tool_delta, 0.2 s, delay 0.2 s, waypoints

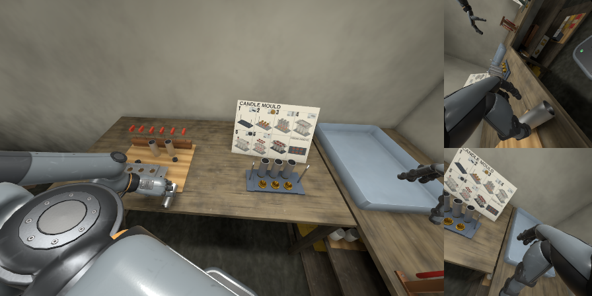R 504 349 182, 1 100 -1, 32 1 95, 96, tips 17 -13 122, 29 106 123, 6 107 125, -18 107 121. L -235 563 309, 8 91 39, -100 7 6, 36, tips 17 -11 124, 27 -82 125, 6 -44 75, -13 -40 67. Base. Head 27 45. Camera 647, 0 70 71, 100 0 0

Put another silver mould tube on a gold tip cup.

R500500500t500500500i500500500m500500500r500500500 L500500504501501500501t500501500i500500500m500500501r500500500 B500500499
